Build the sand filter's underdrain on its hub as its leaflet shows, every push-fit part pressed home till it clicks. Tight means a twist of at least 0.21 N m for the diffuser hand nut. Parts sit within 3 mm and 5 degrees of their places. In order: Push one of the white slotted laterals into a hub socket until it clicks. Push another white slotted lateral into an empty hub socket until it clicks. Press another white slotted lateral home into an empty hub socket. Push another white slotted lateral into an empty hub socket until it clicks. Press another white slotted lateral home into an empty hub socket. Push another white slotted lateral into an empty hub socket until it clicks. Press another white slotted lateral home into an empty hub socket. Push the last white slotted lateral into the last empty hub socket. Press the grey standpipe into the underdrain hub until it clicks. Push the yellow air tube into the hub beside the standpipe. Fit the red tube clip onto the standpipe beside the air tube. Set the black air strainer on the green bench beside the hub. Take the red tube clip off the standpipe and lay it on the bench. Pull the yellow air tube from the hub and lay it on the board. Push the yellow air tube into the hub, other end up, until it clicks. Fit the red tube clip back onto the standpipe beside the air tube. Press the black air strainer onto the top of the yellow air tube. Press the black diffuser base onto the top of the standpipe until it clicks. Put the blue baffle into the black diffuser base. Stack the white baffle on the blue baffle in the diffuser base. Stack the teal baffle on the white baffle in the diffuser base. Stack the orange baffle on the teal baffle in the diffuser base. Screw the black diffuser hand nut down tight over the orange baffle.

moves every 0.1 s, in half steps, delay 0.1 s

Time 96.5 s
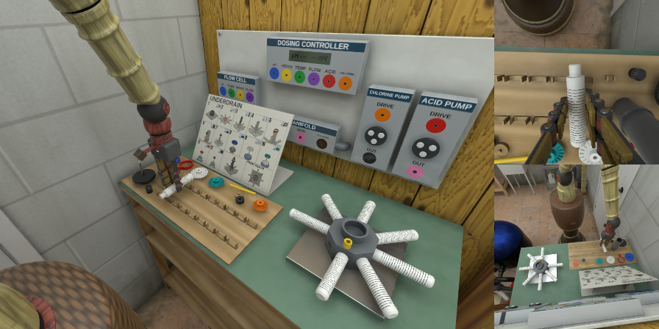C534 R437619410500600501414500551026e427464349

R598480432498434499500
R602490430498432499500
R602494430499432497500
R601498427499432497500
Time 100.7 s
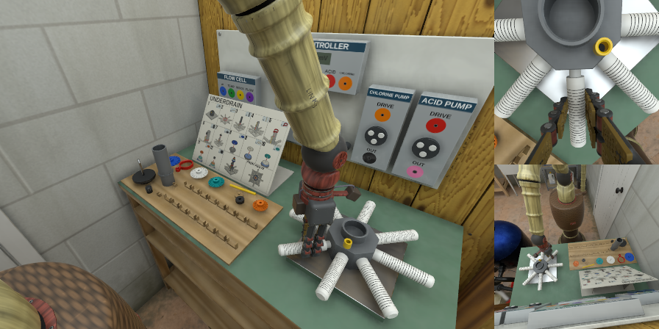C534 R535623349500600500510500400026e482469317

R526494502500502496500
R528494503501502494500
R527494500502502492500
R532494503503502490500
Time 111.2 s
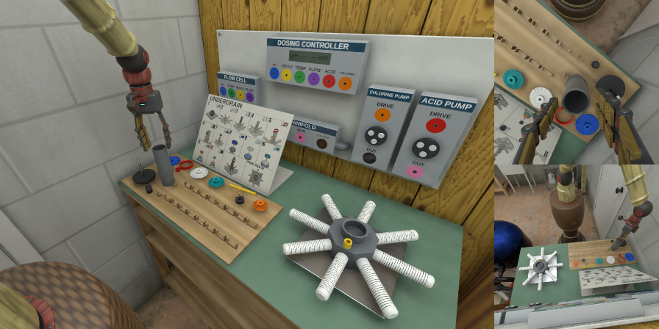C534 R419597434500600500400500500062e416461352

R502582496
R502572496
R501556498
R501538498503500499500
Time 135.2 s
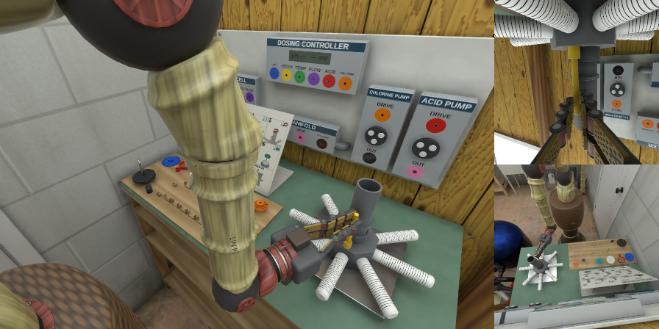C534 R553596342589500546454500589008e482492305

hold
hold
R494492499503498499540
R494492499503498499540
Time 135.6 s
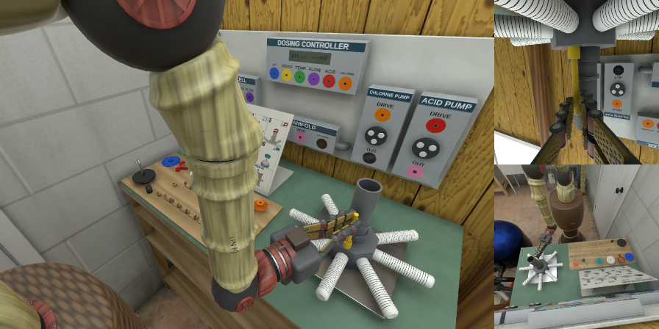C534 R553596342589500546454500589008e482492305

R494492499503500499540
R494494499502500501540
R498496499502500501540
R501496498502500501540
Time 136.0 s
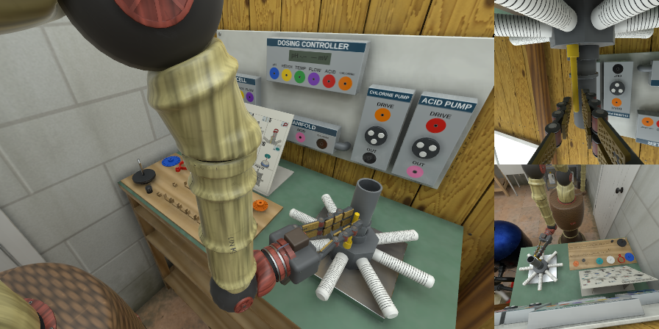C534 R552596342588500547453499588025e482492305

R500496500500500500540
R495496497500500500534
R478496489
R456498485497500501500
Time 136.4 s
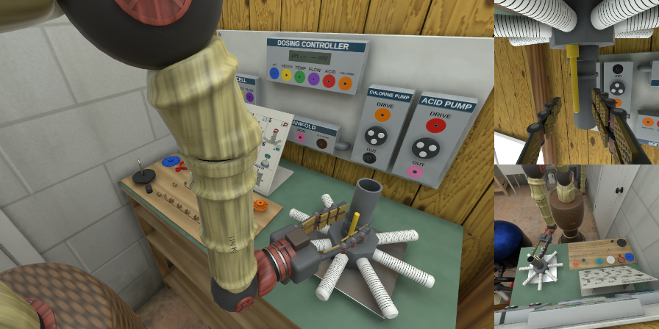C534 R552596341588500547453498588061e481492305

R433504505487494509500
R417510537476486517500
R409514567463480526500
R407518584456476530500
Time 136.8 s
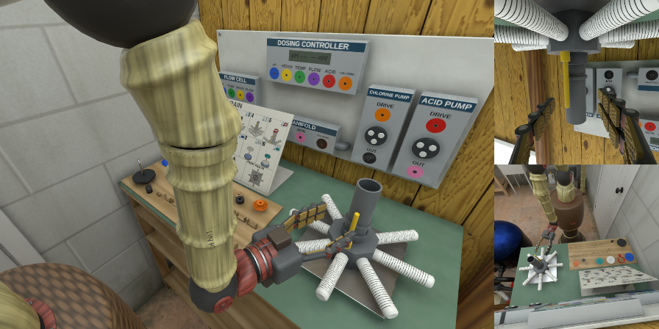C534 R538598344585512551448504585072e473482308

R412516593454472531500
R411520594454470531500
R414518593453466528500
R414518593452462525500
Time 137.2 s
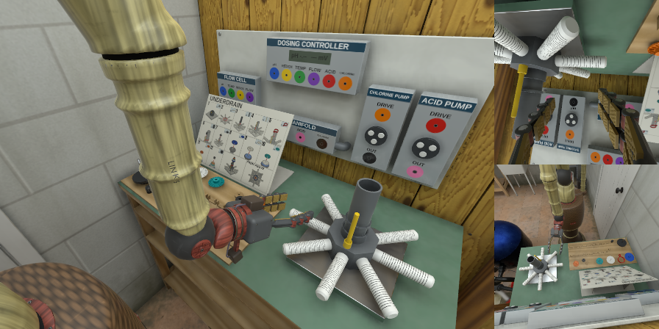C534 R520602363569546556431518570072e459465315

R416518594454460522500
R413518595456458521500
R412518597457456519500
R412516597456454516500
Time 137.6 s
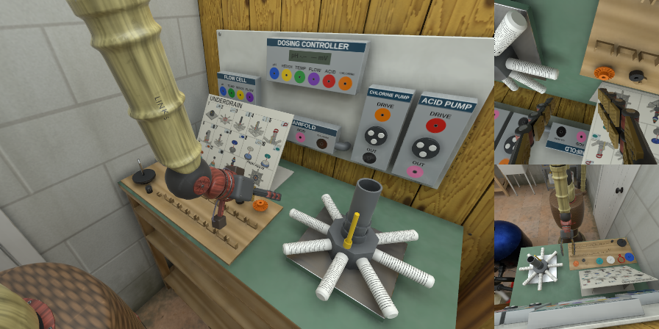C534 R503606382545572553413525542072e449457321

R411518599457454515500
R411518599460454514500
R411518599463454511500
R411516599464454509500
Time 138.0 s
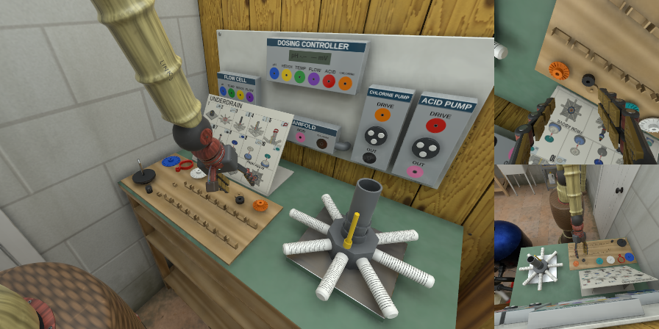C534 R485611401523589539403523505072e444457332

R408516600467454508500
R405516602470454507500
R407518599472456506500
R411516599475456505500
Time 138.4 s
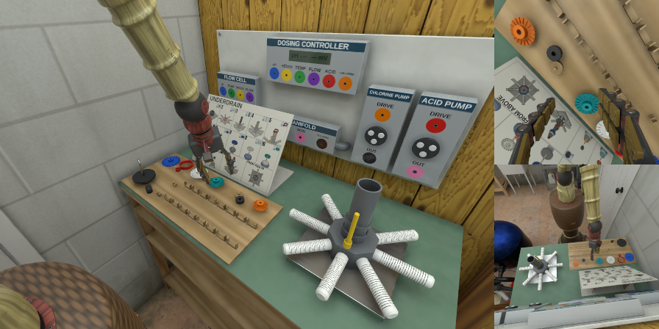C534 R467615421509597522406515470072e438464348

R412516597478456505500
R415516596480458504500
R415518596485460504500
R416516594487460503500
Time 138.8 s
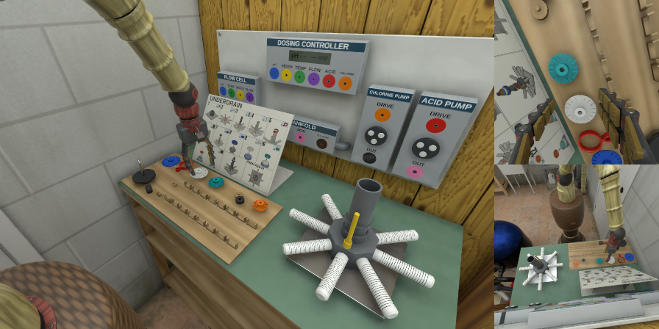C534 R449619441502600507419506441072e431477364

R421514588490462502500
R428512578495468502500
R447508558499476502500
R464504540502484501500
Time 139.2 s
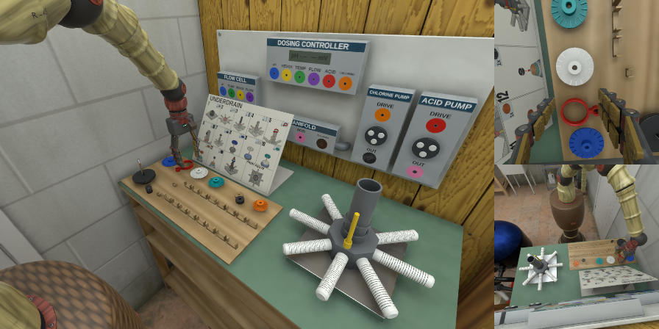C534 R433622459500600499436500423072e423491374

R484498519502492501500
hold
R501496498
hold
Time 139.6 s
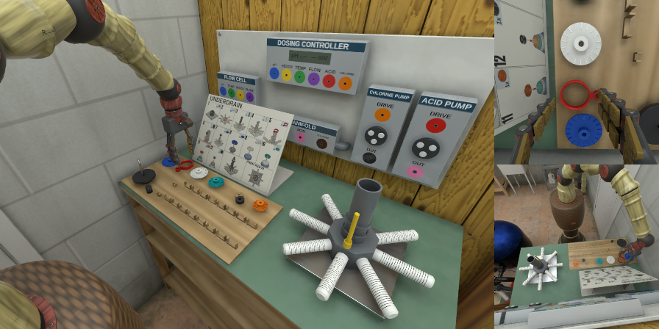C534 R430623462500600499440500420072e422493376

hold
hold
R502496496
R504496496
R506494496
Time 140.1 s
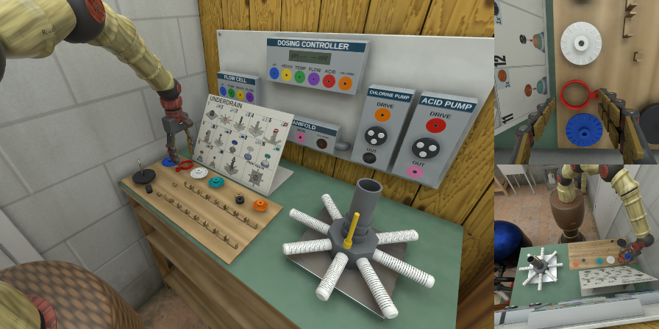C534 R430623462500600500440500420072e422493375

hold
hold
hold
R499496497500510500500
R499496497500522500500
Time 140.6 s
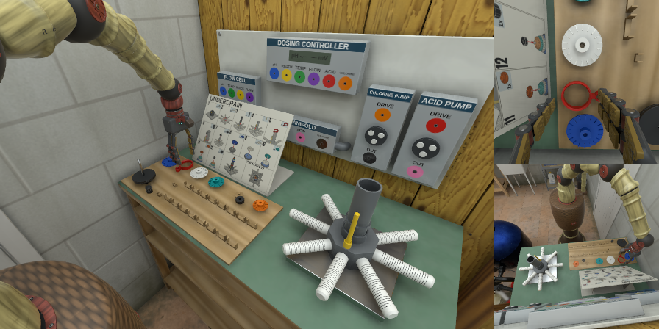C534 R430623463500600500440500420072e423493375

R500496496500538500500
R502496496500550500500
R502494496502560501500
R501494498502564501500
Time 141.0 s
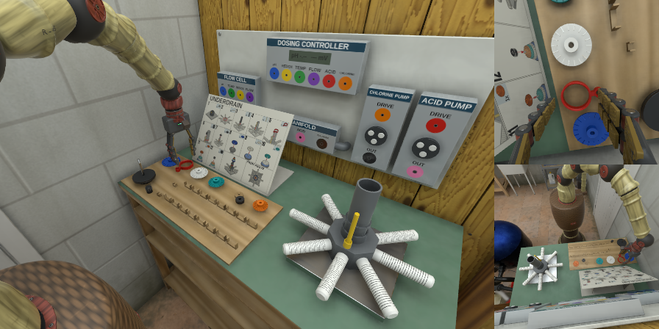C534 R430623462500600500420500440072e422493375

R500494496500566500500
R500496496500568500500
R499496497500568500500
R501494498502568501500
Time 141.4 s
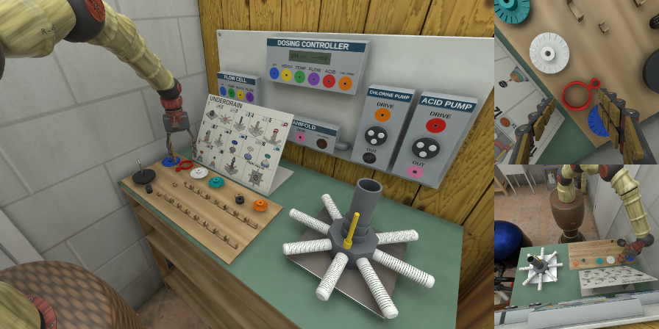C534 R430623462501600500401501483072e422492375

R502494496502568501500
R502494496502566501500
R500496496499562502500
R500496496499556502500
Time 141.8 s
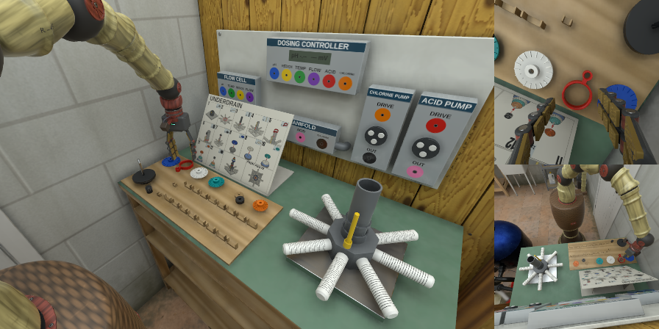C534 R430622462501600500405500530072e422492375

R502496496500544500500
R501494498500530500500
R499494497500516500500
hold
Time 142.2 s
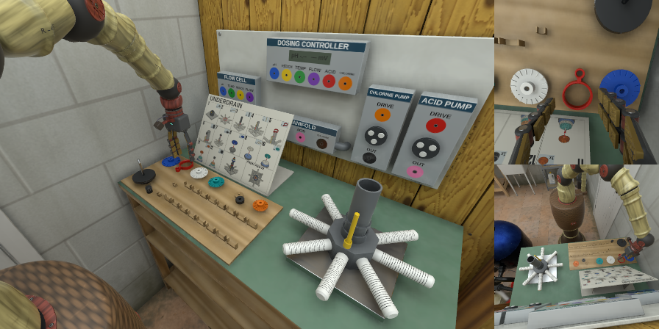C534 R430622462500600500417501555072e422492375

hold
hold
R501516498502498501500
R503536499502496501500
R502546496
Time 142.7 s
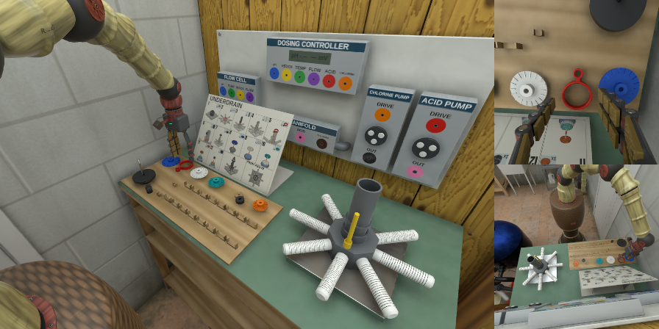C534 R430624462500600500417500556072e423495376

R500534500
R499518497
hold
R502496496
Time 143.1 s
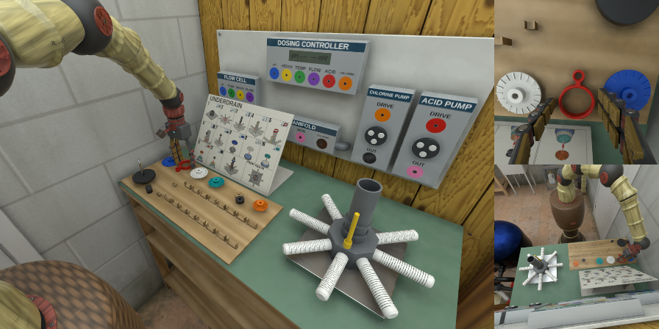C534 R430631463500600500416500555073e423498377

hold
hold
hold
R499496497500500500478
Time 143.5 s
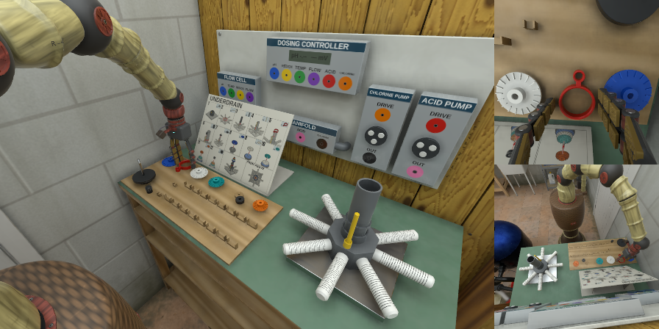C534 R430631463500600500416500555072e423498377

hold
hold
hold
hold
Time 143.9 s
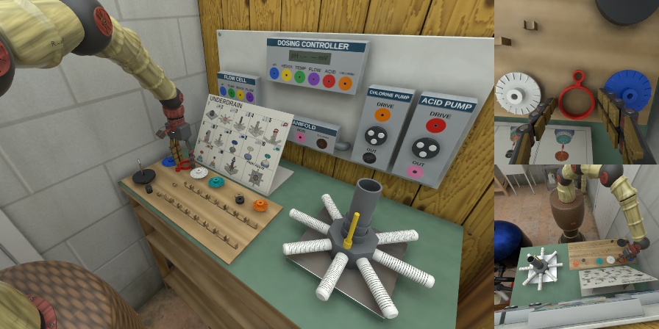C534 R430631463500600500416500555065e423498377

hold
hold
hold
hold
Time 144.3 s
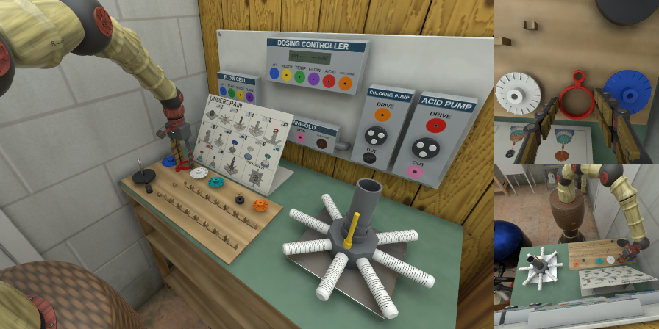C534 R430631463500600500416500555058e423498377

hold
R502494496
R502484496
R505470494
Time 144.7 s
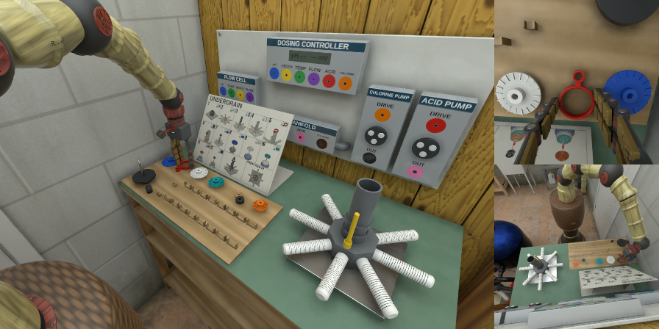C534 R430631463500600500416500555058e423498377

R521454479
R542442460
R568438440
R585436426
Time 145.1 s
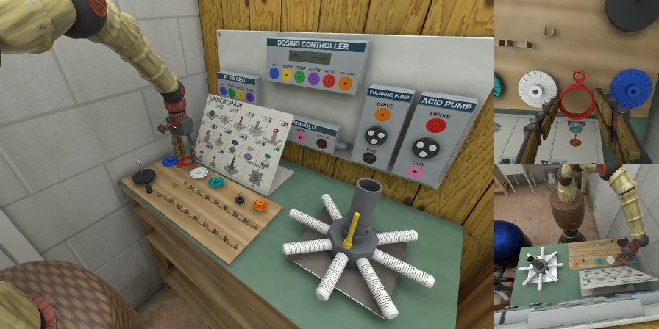C534 R438621456500600501416500555058e427487371

R596444418
R596446418
R597450416
R597450416
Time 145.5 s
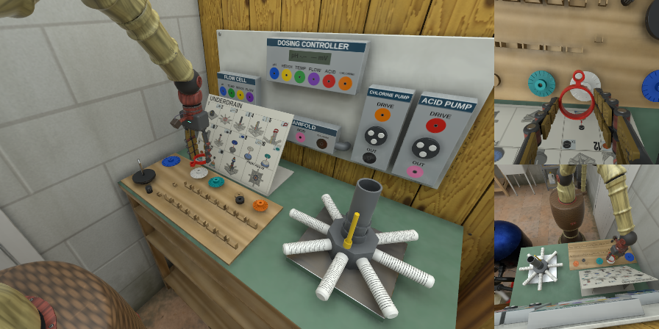C534 R457610440499600501416499555058e436473360

R597450416
R597450416
R598452415
R600452415
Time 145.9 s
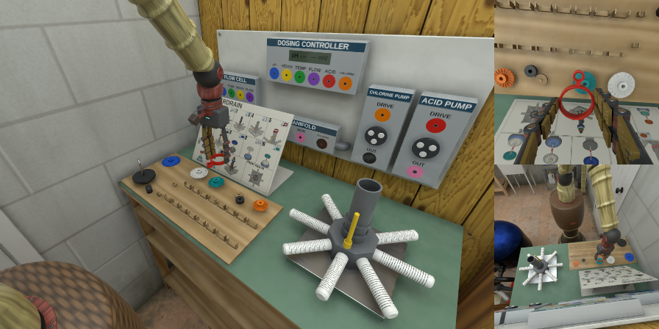C534 R476601424499600501416499555058e445464348

R600452415
R600450415
R598450415
R598450415
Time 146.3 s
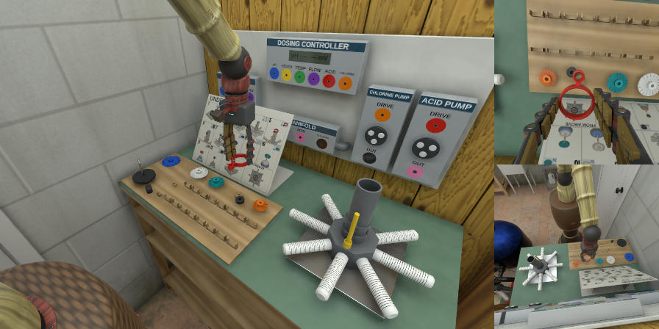C534 R496592407499600501416499555058e452457336

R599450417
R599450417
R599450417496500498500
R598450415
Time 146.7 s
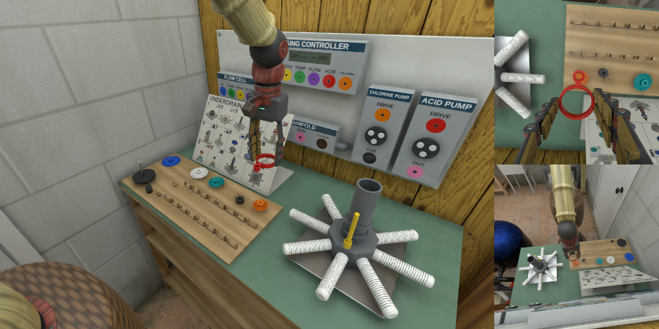C534 R516582391499600501416499555058e459452326

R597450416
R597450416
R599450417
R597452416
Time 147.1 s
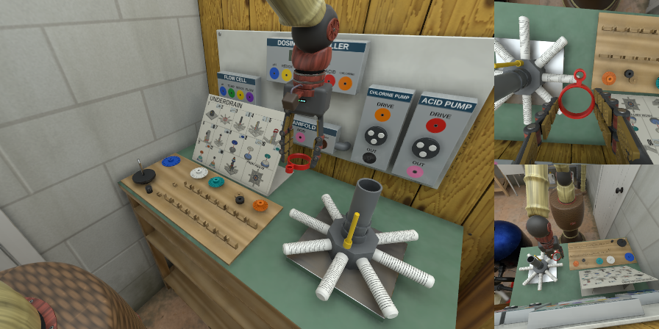C534 R536573374499600501416499555058e465450317

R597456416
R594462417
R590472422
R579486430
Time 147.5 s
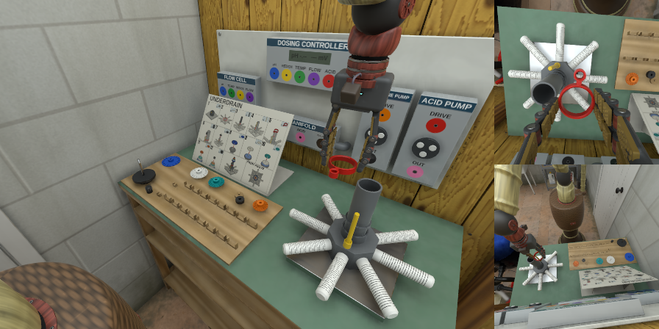C534 R555566358499600501416499555058e473451310

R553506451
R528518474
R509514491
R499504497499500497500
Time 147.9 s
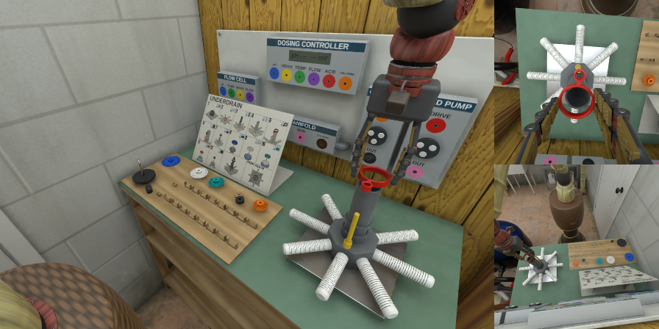C534 R564569351499600500416499555058e478454308

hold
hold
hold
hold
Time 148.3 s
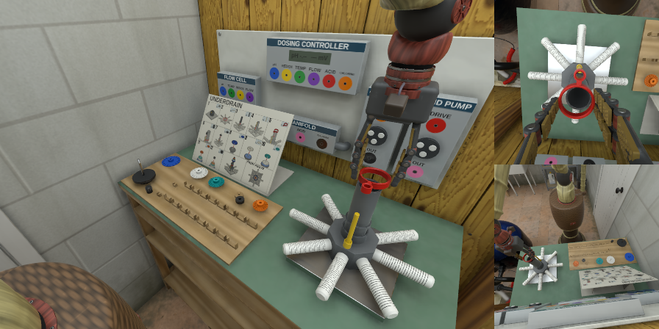C534 R564569351500600500416500555058e478454308

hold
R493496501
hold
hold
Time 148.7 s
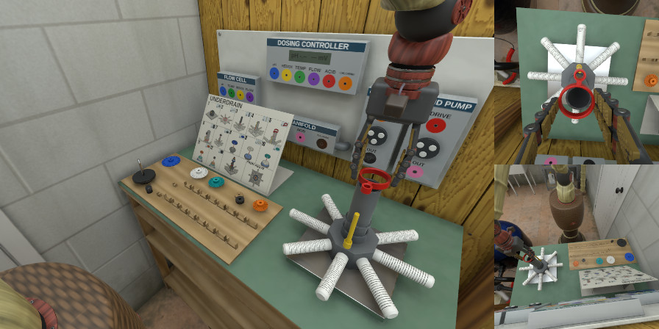C534 R563569351500600500416500555058e478454308

hold
hold
R497508505500494500500
R498520508500490500500
R496522507
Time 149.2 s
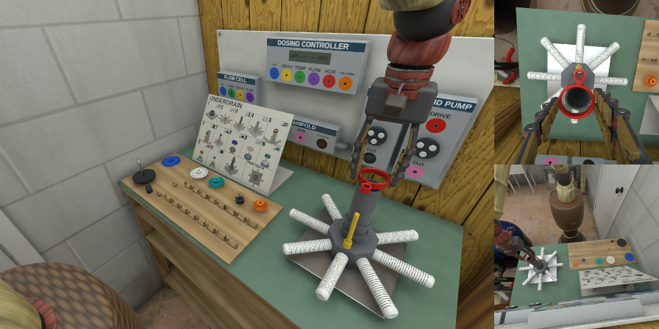C534 R563570352500600500415500553058e479455309

R497512501
R496508498
R495510497
R496508498
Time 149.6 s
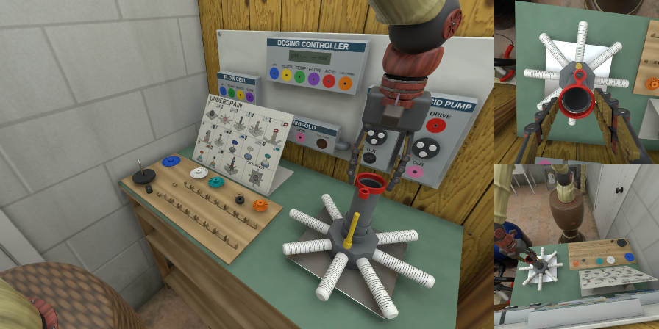C534 R563573353500600500414500551058e480456309

hold
hold
hold
hold
